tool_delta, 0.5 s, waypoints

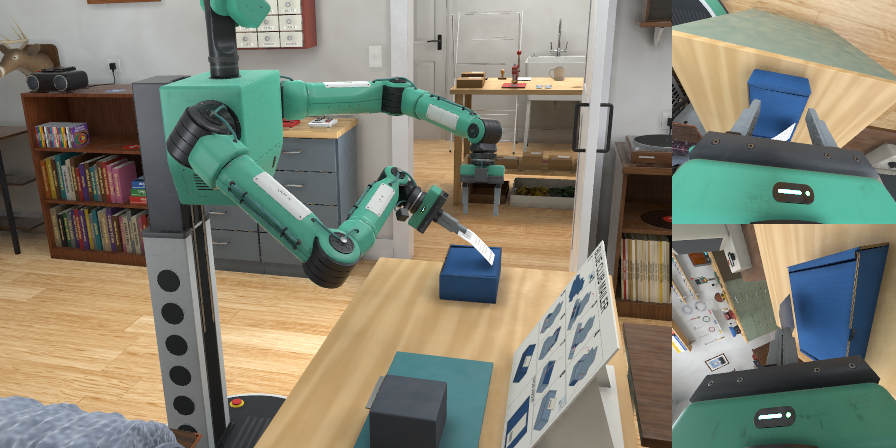R 287 580 1611, 81 53 -25, -51 85 15, 0. L 361 573 1741, -7 97 -24, 96 0 -27, 68. Base. Camera 1563, -1 32 95, 100 4 0

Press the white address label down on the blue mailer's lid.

R502515511500499499500 L498500502500500500460 B500500500
